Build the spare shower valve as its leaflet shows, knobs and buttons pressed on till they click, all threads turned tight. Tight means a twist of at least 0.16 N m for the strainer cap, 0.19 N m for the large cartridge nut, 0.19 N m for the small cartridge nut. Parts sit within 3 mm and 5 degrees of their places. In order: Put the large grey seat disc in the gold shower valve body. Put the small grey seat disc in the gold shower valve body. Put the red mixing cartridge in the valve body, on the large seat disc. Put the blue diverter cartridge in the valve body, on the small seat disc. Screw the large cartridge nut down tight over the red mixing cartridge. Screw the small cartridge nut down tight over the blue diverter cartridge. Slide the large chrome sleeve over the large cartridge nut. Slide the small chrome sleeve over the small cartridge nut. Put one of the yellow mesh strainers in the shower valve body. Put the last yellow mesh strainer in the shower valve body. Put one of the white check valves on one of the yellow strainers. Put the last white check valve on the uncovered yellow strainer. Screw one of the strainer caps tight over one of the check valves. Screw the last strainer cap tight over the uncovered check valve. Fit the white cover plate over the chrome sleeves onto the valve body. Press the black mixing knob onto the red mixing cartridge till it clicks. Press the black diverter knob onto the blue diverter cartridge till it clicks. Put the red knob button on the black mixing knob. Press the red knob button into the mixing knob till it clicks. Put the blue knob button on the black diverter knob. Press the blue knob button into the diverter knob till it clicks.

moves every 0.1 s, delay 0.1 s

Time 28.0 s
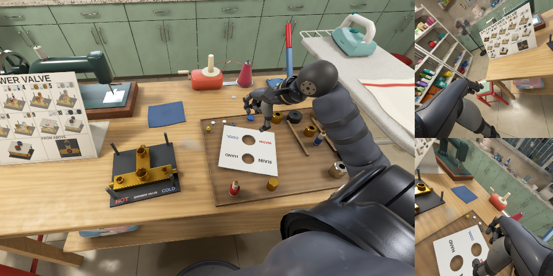C550 R536610357489599494452500588036t516510617i516577608m506544575r490540566l479539560e601611297 L370575227500600500565500424096t515512623i521394624m504394625r487393622l472396602e394584154 E470550

R502523503497505506500t499507500i501492498m500500498r500500499l500501498
R502523503497510505500t500502498i500499500m500500499r500500501l500501500
R502523503498514505500t500503498i500497499r500501500l501500499
R502523502498516506500t501510495i501492497m500500497r500501498l501500498
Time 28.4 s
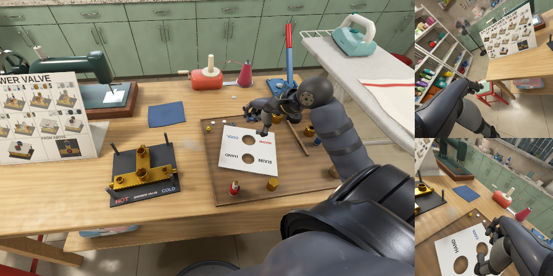C550 R537620358480598490456500590024t516519609i517572607m506544573r490540565l478539559e598617289 L370575227500600500565500424096t515512623i521394624m504394625r487393622l472396602e394584154 E470550

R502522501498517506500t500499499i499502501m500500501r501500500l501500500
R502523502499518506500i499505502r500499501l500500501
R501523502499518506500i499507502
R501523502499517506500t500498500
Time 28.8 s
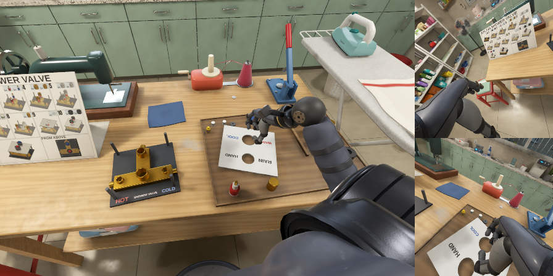C550 R537628359471595493477500597020t516522606i517571607m506544573r490540565l479539559e593625279 L370575227500600500565500424096t515512623i521394624m504394625r487393622l472396602e394584154 E470550

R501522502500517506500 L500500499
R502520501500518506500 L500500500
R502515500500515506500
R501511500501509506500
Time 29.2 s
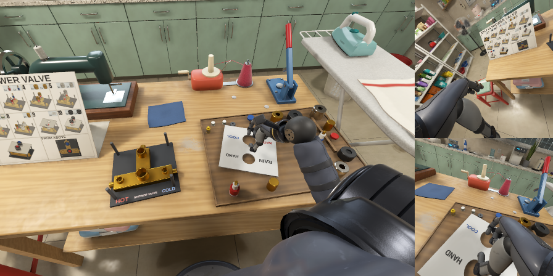C550 R538639360460591503507500600026t516518606i516575608m506544574r490540566l479539559e584631268 L370575227500600500565500424096t515512623i521394624m504394625r487393622l472396602e394584154 E470550

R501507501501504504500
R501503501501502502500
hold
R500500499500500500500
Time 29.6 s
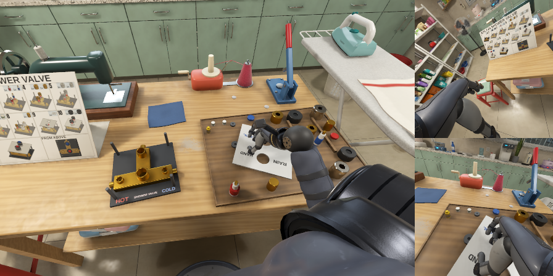C550 R538642361454589507516500599026t516518606i516575608m506544574r490540566l479539559e580633263 L370575227500600500565500424096t515512623i521394624m504394625r487393622l472396602e394584154 E470550

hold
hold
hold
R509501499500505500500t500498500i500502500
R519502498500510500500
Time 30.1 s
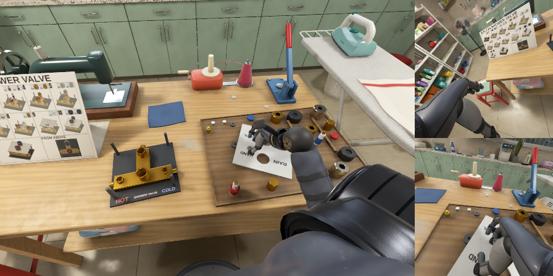C550 R538642360454589507516500599026t516518606i516575608m506544574r490540566l479539559e580633263 L370575227500600500565500424096t515512623i521394624m504394625r487393622l472396602e394584154 E470550

R527503497500510500500
R530503497500506500500
R526503498500503500500
R518503499
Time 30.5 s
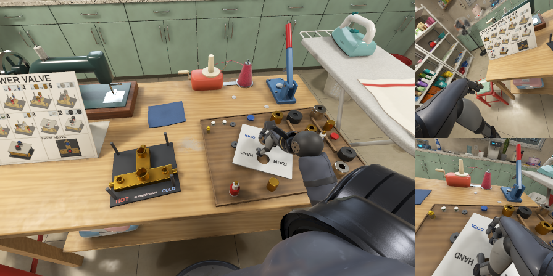C550 R548643360455589513528500596029t516517607i516577608m506544574r490540566l479539559e581632257 L370575227500600500565500424096t515512623i521394624m504394625r487393622l472396602e394584154 E470550

R509502499
hold
hold
hold
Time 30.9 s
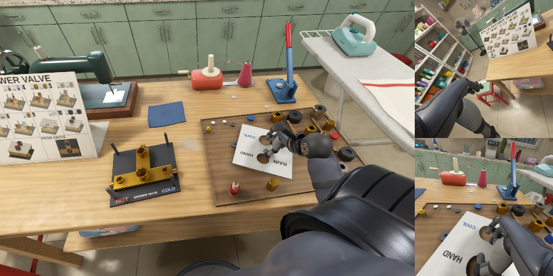C550 R553644359456589514529500596029t516517607i516577608m506544574r490540566l479539559e583631255 L370575227500600500565500424096t515512623i521394624m504394625r487393622l472396602e394584154 E470550

hold
R501509500500500502500
R502517500501500503500
R501515500
R500509500
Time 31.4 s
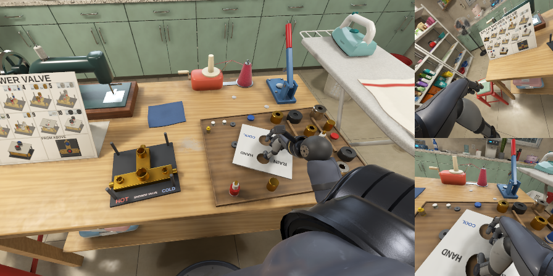C550 R554648359454587514529500596029t516517607i516577608m506544574r490540566l479539559e582631253 L370575227500600500565500424096t515512623i521394624m504394625r487393622l472396602e394584154 E470550

R500506500
R500505500
hold
hold
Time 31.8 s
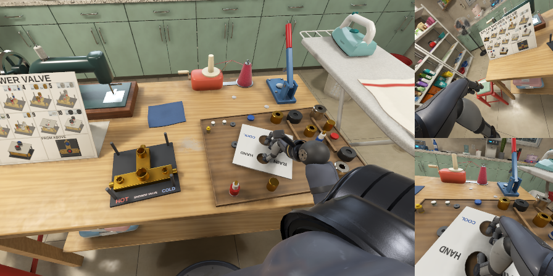C550 R554651359453587514529500596029t516517607i516577608m506544574r490540566l479539559e581631252 L370575227500600500565500424096t515512623i521394624m504394625r487393622l472396602e394584154 E470550

Rr500501500
R500502500
R499502501
R499503501
hold
R499503500 L500500500
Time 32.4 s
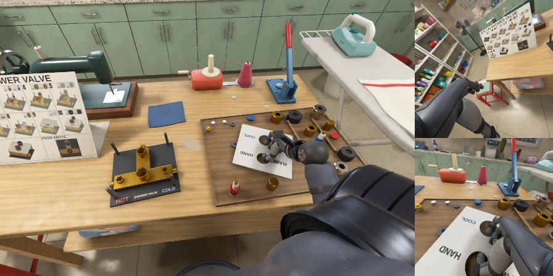C550 R554651360454587515529499596029t516517607i516577608m506544574r490540566l479539559e581631252 L370575227500600500565500424096t515512623i521394624m504394625r487393622l472396602e394584154 E470550

hold
Rr500500501
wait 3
Rt500505500i500495500
hold
Ri501495500
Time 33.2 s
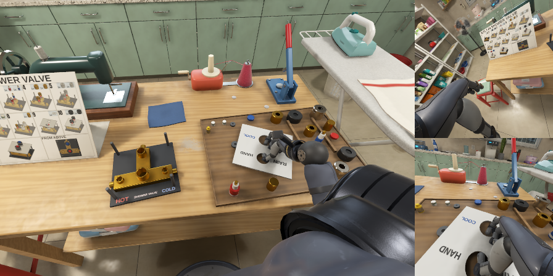C550 R553651359454588515529499596025t516519607i516575608m506544574r490540566l479539559e580631252 L370575227500600500565500424096t515512623i521394624m504394625r487393622l472396602e394585154 E470550

Rt501503500i501495500
Rt500498500i500495500
Ri499500500
Rt500503499i500497499m500500499r500500499l500500499
Rt500503499m500500497r500500498l500500498
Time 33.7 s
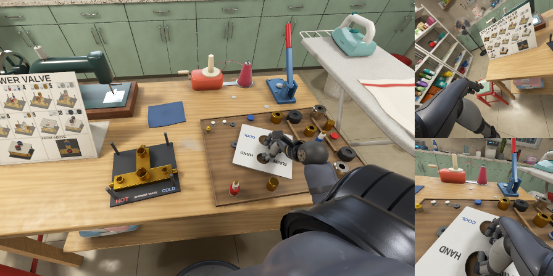C550 R553651359454588515529499596023t516519607i517570608m506544574r490540566l479539559e580631252 L370575227500600500565500424096t515512623i521394624m504394625r487393622l472396602e394585154 E470550

Rt501504499i501495499r500500497
Rt501504499i501495499m500500497l501500498
Rt501505499m500500498r500501497l501501498
Ri501494498m500500497 L500500501
Rt500506498i501493498r500501498l500501498
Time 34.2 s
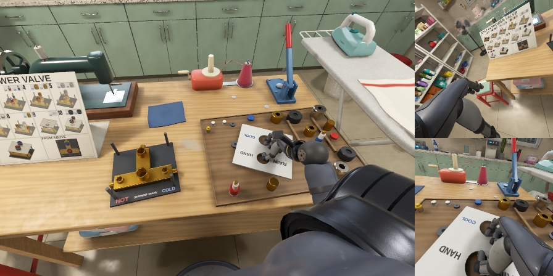C550 R553651359454587515529499596021t517521607i517570608m506544570r490541562l479540556e581631252 L370575227500600500565500424096t515512623i521394624m504394625r487393622l472396602e394585154 E470550

R500499500500500500500
R500497500t500507498i501492497m500500498r500501498
R500494501500500501500t500508497i501491496r500501498l500500499
R500490501500499501500t500506498i501492497m500500497r500500497l500500498
R501489500500497500500m500500497r500501497
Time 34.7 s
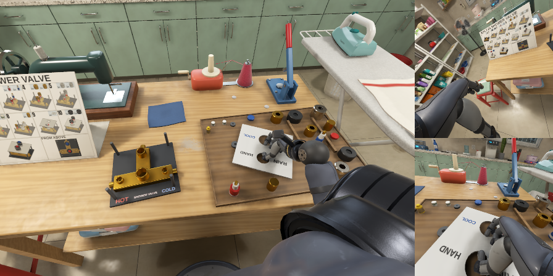C550 R553650359453587514529500596021t517521607i517570608m506544567r490542560l478541555e581631252 L370575227500600500565500424096t515512623i521394624m504394625r487393622l472396602e394584154 E470550

R504489501500494500500t500505498i501493498l500501498
R506491502500491500500t500506497i501492497m500501498r500501498l500501498
R507495502499488499500t500508497i502490496
R508498502499486499500t500509497i502489495m500501499
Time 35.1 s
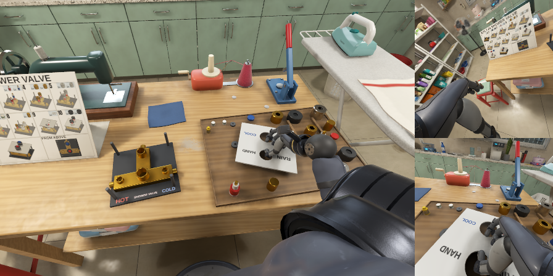C550 R554646360452587511523499597021t517522607i517570608m506544564r490543557l478541552e587629255 L370575227500600500565500424096t515512623i521394624m504394625r487393622l472396602e394584154 E470550

R509499503500485499500t500510496i502488494
R508499503500485499500t500511496i502487494
R508500503500486499500t501512496i503486494
R507501502500488500500
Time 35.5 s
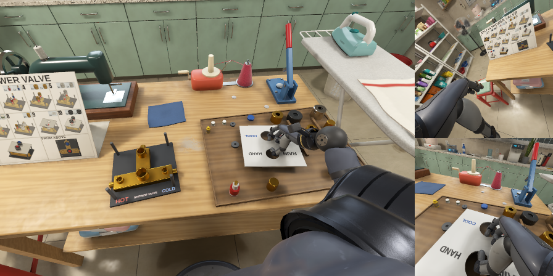C550 R558646360453588499499500600021t517522607i517570608m506545563r490543556l478542551e596623260 L370575227500600500565500424096t515512623i521394624m504394625r487393622l472396602e394584154 E470550

R505503501500491500500r499501499
R503503501500494500500 L500500500
hold
hold
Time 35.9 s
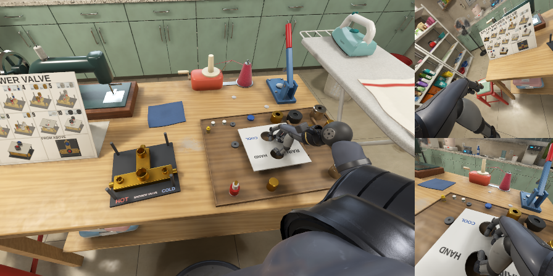C550 R560647361454588492484500599021t517522607i518570608m506545563r490543556l478542551e600620264 L370575227500600500565500424096t515512623i521394624m504394625r487393622l472396602e394584154 E470550

hold
hold
hold
R501505499503501501500
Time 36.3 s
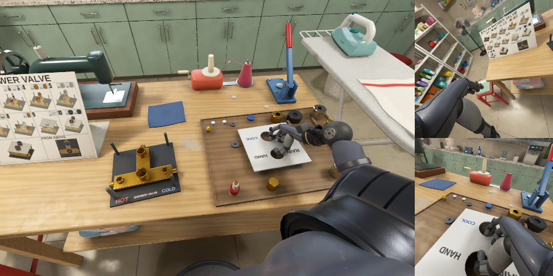C550 R560647361454588492484500599021t517522607i518570608m506545563r489543556l478542551e600620264 L370575227500600500565500424096t515512623i521394624m504394625r487393622l472396602e394584154 E470550

R502509498505502503500
R502509498
R501507499501500501500
R499505500
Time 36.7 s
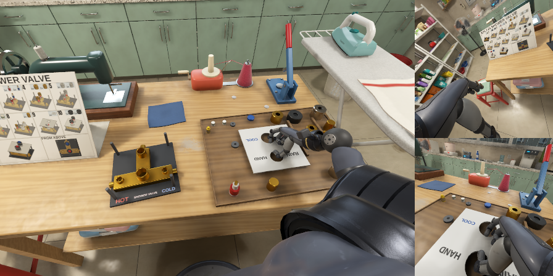C550 R561650361451587497486496599021t517522607i518570608m506545563r489543556l478542551e598622260 L370575227500600500565500424096t515512623i521394624m504394625r487393622l472396602e394584154 E470550

R499503500
R500501500
hold
hold
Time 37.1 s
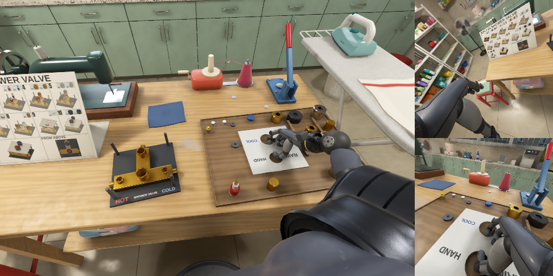C550 R561652360451587497485495599021t517522607i518570608m506545563r489543556l478542551e598622260 L370575227500600500565500424096t515512623i521394624m504394625r487393622l472396602e394584154 E470550

R500500500t500509497i501490496
Rt500503499i500496499
Rt500499500i500501500
Rt500497500i500502500
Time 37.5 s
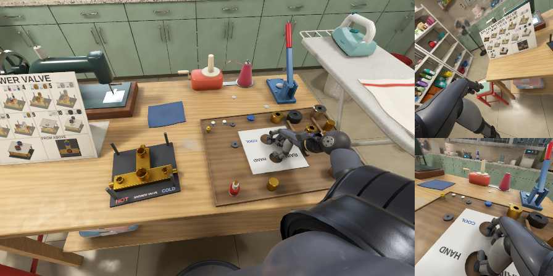C550 R561652361451587497485495599021t517522607i518570609m506545563r489543556l478542551e598622260 L370575227500600500565500424096t515512623i521394624m504394625r487393622l472396602e394584154 E470550

Rt500496500i500504500
Rt499495500i499507499m500500501r500499501l500500501
Ri499506499m500499505r500498503l501498503
Rm500500506r501497504l500499503
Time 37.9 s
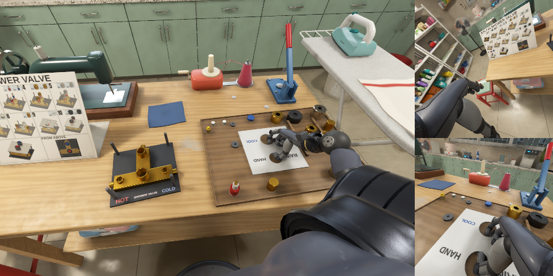C550 R561652361451587497485495599027t517518607i518574608m506545563r490543556l478542551e598622260 L370575227500600500565500424096t515512623i521394624m504394625r487393622l472396602e394584154 E470550

Rt499499500i499501500m500500506r500499506l501498505
Rm500500505r500499504l500500503
Rm500499504l500500503
Rm500499503r500500502l500500502
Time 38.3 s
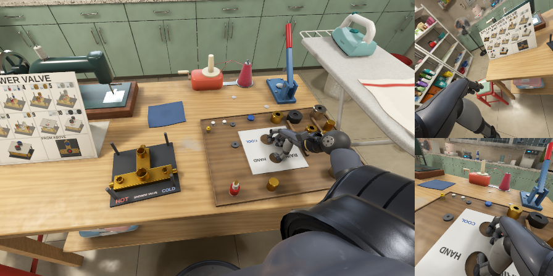C550 R561651361451587497485495599030t516516607i516578608m506545571r490541562l478540556e598622260 L370575227500600500565500424096t515512623i521394624m504394625r487393622l472396602e394584154 E470550

Rr500500502
Rr500500502l501500501
Rm500500501r500500502l501500501
hold
Rl500499501
hold
R500496500
R500491500
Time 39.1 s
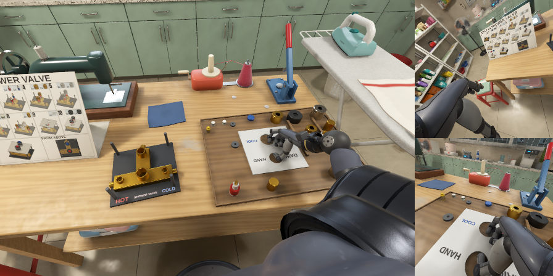C550 R561651361451587497485495599030t516516607i516578608m506544574r490540566l478539560e598622260 L370575227500600500565500424096t515512623i521394624m504394625r487393622l472396602e394584154 E470550

R500485500t500500499
R500483500t500501500
R500489500
hold
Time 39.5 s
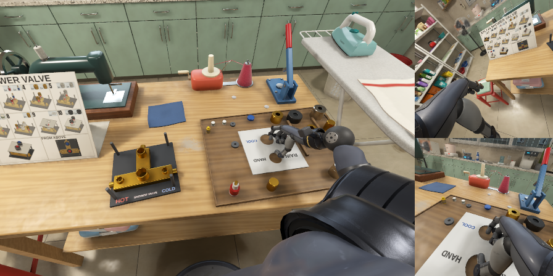C550 R561646361451587497485495599029t516516607i516578608m506544574r490540566l478539560e599621261 L370575227500600500565500424096t515512623i521394624m504394625r487393622l472396602e394584154 E470550

hold
hold
R496500501498504497500t501503499i500498499
R491500501496507494500t501506499i501495499m500500498r500500498l501501498
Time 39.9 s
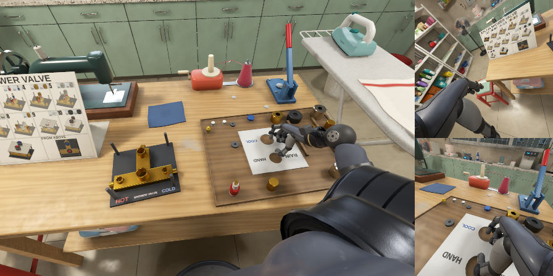C550 R561645360451587497485495599029t516517607i516578608m506544574r490540566l478539560e599621261 L370575227500600500565500424096t515512623i521394624m504394625r487393622l472396602e394584154 E470550

R487499502497506493500t500503499i500498499m500500499r501500500l501500500
R484499502499505493500t500499500i500500501m500500501r500500501 L500500500
R482499502501505493500m500500501r500500501l500500501
R481500502501504493500
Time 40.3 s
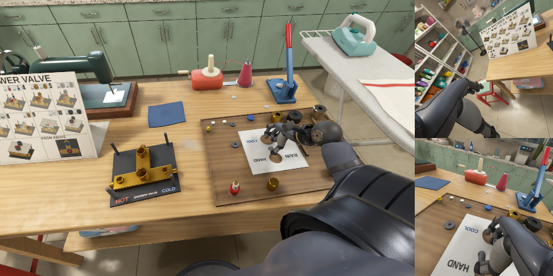C550 R555645361460592498495500600025t516520606i516575608m506544574r490540566l479539560e598622264 L370575227500600500565500424096t515512623i521394624m504394625r487393622l472396602e394584154 E470550

R481500503500504493500
R481499503500503493500
R482499503500501493500
R482499503500498493500
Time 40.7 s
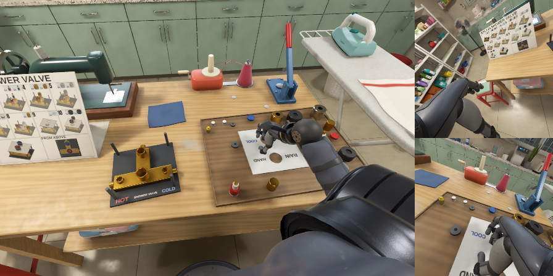C550 R547645363470595500500500600026t516519606i516575608m506544574r490540566l479539560e594625268 L370575227500600500565500424096t515512623i521394624m504394625r487393622l472396602e394584154 E470550

R482500503500496493500
R482500503500495493500
R481500502500494494500
R481500502501492494500
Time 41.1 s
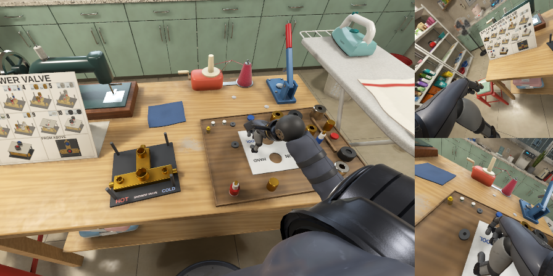C550 R539645364481598499494500600026t516519606i516575608m506544574r490540566l479539560e592625276 L370575227500600500565500424096t515512623i521394624m504394625r487393622l472396602e394584154 E470550

R482500503501492493500
R482501503501492493500
R483501502501491494500
R486501502501492494500
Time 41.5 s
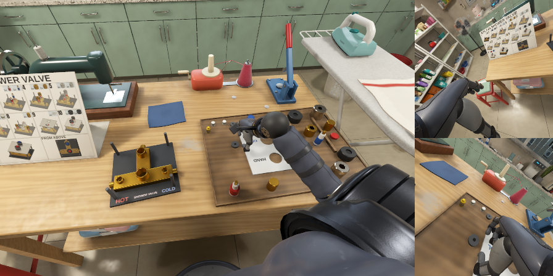C550 R533645365490599498484500599026t516519606i516575608m506544574r490540566l479539560e591625283 L370575227500600500565500424096t515512623i521394624m504394625r487393622l472396602e394584154 E470550

R489501501502492494500
R492501501502492494500
R496500501501495496500
R499500500
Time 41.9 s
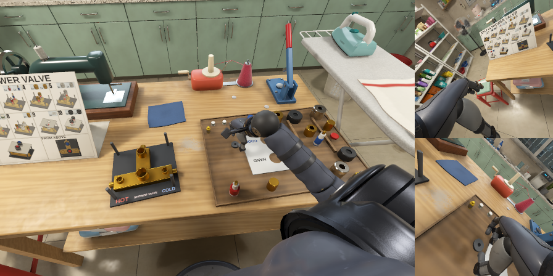C550 R528646366500600500471500596026t516519606i516575608m506544574r490540566l479539560e590624289 L370575227500600500565500424096t515512623i521394624m504394625r487393622l472396602e394584154 E470550

hold
hold
hold
R501508501
R502515501
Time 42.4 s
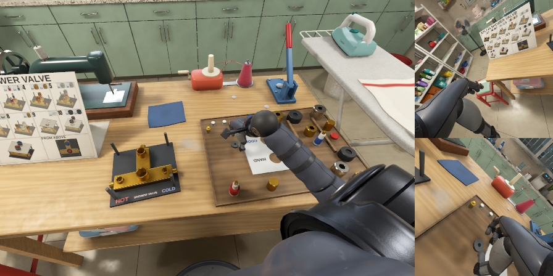C550 R528646366500600500470500595026t516519606i516575608m506544574r490540566l479539560e590623289 L370575227500600500565500424096t515512623i521394624m504394625r487393622l472396602e394584154 E470550

R501513501
R500507500
R500505500
R500504500
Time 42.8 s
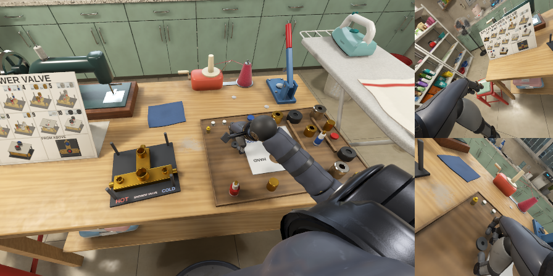C550 R528651366500600500470500595026t516519606i516575608m506544574r490540566l479539560e590624287 L370575227500600500565500424096t515512623i521394624m504394625r487393622l472396602e394584154 E470550

R500502500
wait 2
R500500500
R500501500
hold
R500502500
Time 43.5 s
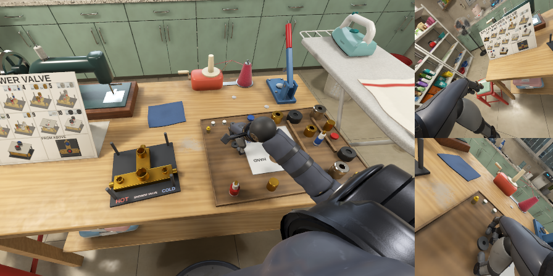C550 R528652366500600500470500595026t516519606i516575608m506544574r490540566l479539560e590624287 L370575227500600500565500424096t515512623i521394624m504394625r487393622l472396602e394584154 E470550

hold
R500502500
Ri500501500
R500502499
hold
R500502500
hold
R500500500500500500500t501504500i500497501
R500499500i500496501
R500499499t500504500i500495500
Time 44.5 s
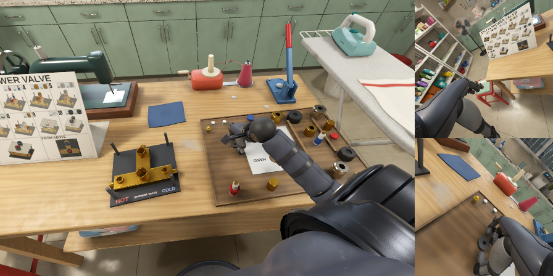C550 R528652366500600501470499595025t516519606i516575607m506544574r490540566l479539560e590625287 L370575227500600500565500424096t515512623i521394624m504394625r487393622l472396602e394584154 E470550

R500499499499499500500t500502500i501495500
Ri501495500
Rt500501500i500495500
Rt500503500i500495500
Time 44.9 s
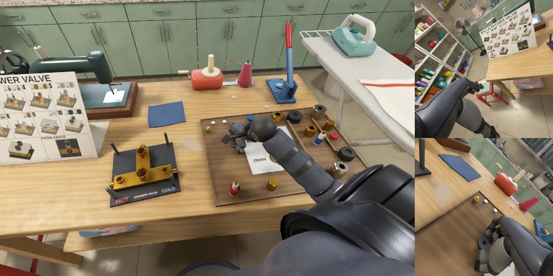C550 R528652366500600500470500595018t517523606i517569608m506544574r490540566l479539560e590624287 L370575227500600500565500424096t515512623i521394624m504394625r487393622l472396602e394584154 E470550

Rt501504500i501495500
Rt500500499i500499499
Rt500502499i500497498m500500498r500500498l500500498
Rt500503499m500500497r500500497
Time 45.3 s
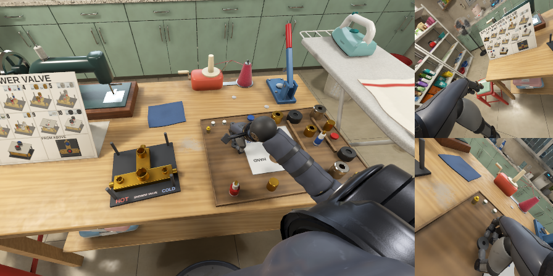C550 R528652366500600500470500595016t517524606i517565608m506544574r490540566l479539560e590624287 L370575227500600500565500424096t515512623i521394624m504394625r487393622l472396602e394584154 E470550

Rt500504499i500496499m500500497r500500497l501500497
Ri501496499m500500497r500500497
R500500500m500500497r500500497l501501498
R500495500i501495498m500500497r500500497l500500498
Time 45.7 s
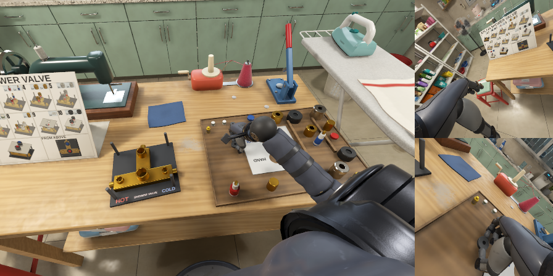C550 R528652366500600500470500595014t517526606i517566608m507544571r490540563l479539557e590624287 L370575227500600500565500424096t515512623i521394624m504394625r487393622l472396602e394584154 E470550

R500489500m500500497r500500497l500500498
R499490500
R497492499500501500500m500500497r500501498l500501498
R486487493500502500500
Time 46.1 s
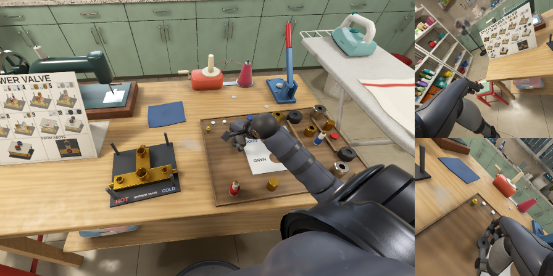C550 R528648366500600500470500595014t517526607i518566608m507544567r490540559l479540554e590624288 L370575227500600500565500424096t515512623i521394624m504394625r487393622l472396602e394584154 E470550

R473480486500504500500
R462479482500505500500m500501499r499501499l500501499
R456482479500504500500
R454485478500502500500
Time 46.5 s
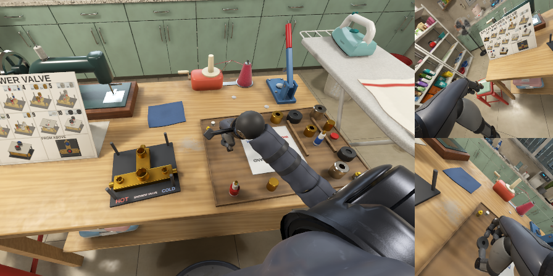C550 R515641359500600500475500597014t517526607i518566608m507544564r490541558l478541552e582627292 L370575227500600500565500424096t515512623i521394624m504394625r487393622l472396602e394584154 E470550

R455485478
R455485478
R455485478
R454486478
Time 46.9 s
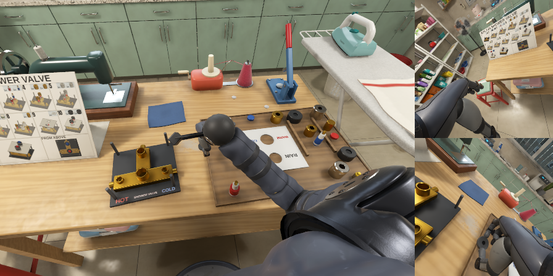C550 R495634350500600501477499597014t517526607i518566608m507545564r490542557l478541552e564631298 L370575227500600500565500424096t515512623i521394624m504394625r487393622l472396602e394584154 E470550

R454488477
R453493477499498500500
R453498477499496500500
R453502477500495500500e466498498
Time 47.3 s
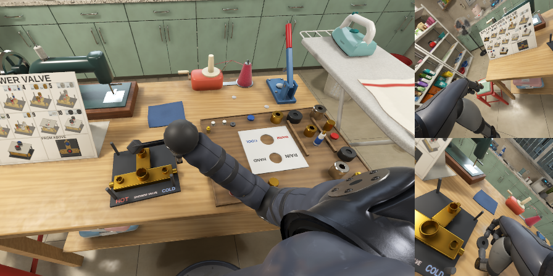C550 R475630340500600500475500597014t517526607i518566608m507545564r490542557l478541552e544632300 L370575227500600500565500424096t515512623i521394624m504394625r487393622l472396602e394584154 E470550

R455506478500496500500e470497496
R460511480500498501500
R466514483500499501500
R476513488
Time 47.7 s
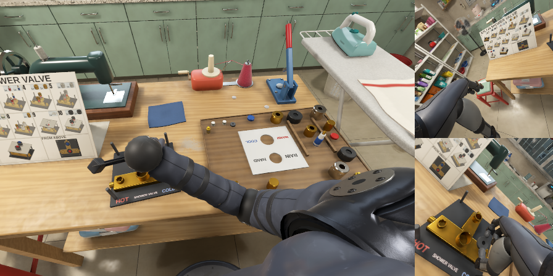C550 R456633331500600500470500595014t517526607i518566608m507545564r490542557l478541552e530631298 L370575227500600500565500424096t515512623i521394624m504394625r487393622l472396602e395585154 E470550

R484509493
R493505496
hold
R500500500
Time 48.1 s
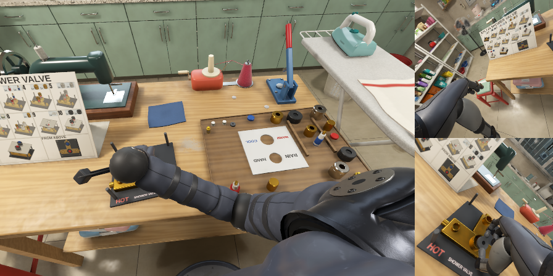C550 R450637328500600500470500595014t517526607i518566608m507545564r490542557l478541552e526631295 L370575227500600500565500424096t515512623i521394624m504394625r487393622l472396602e395585154 E470550

hold
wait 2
R499505504
R498510507
R498510505
